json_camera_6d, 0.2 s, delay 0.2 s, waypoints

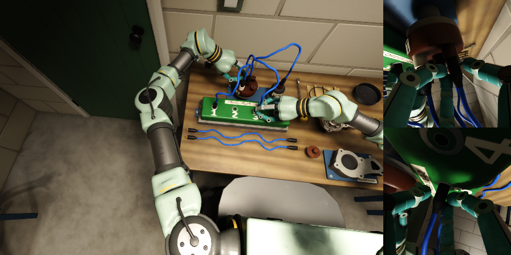R 265 -68 780, -69 0 73, -45 79 -42, 17, tips 0 -33 146, 7 4 147, -7 4 147. L 206 -214 799, 77 32 56, -3 -85 52, 17, tips 0 32 146, 8 -4 147, -7 -4 147. Base. Camera 796, -1 -38 -93
{"right": {"position": [0.265, -0.068, 0.780], "rotation": [0.571, 0.617, 0.542, -0.447, 0.787, -0.425], "gripper": 0.017, "thumb": [0.000, -0.033, 0.146], "index": [0.007, 0.004, 0.147], "middle": [-0.007, 0.004, 0.147]}, "left": {"position": [0.206, -0.214, 0.799], "rotation": [-0.639, 0.416, 0.647, -0.027, -0.853, 0.521], "gripper": 0.017, "thumb": [0.000, 0.032, 0.146], "index": [0.008, -0.004, 0.147], "middle": [-0.007, -0.004, 0.147]}, "base": [0.000, 0.000, 0.000]}

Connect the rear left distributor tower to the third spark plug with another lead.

{"right": {"position": [0.274, -0.068, 0.772], "rotation": [0.570, 0.612, 0.549, -0.438, 0.791, -0.427], "gripper": 0.013, "thumb": [0.000, -0.033, 0.145], "index": [0.007, 0.004, 0.147], "middle": [-0.003, 0.001, 0.145]}, "left": {"position": [0.197, -0.218, 0.793], "rotation": [-0.644, 0.413, 0.644, -0.026, -0.853, 0.521], "gripper": 0.017, "thumb": [0.000, 0.033, 0.146], "index": [0.007, -0.004, 0.146], "middle": [-0.006, -0.003, 0.145]}, "base": [0.001, 0.000, 0.001]}
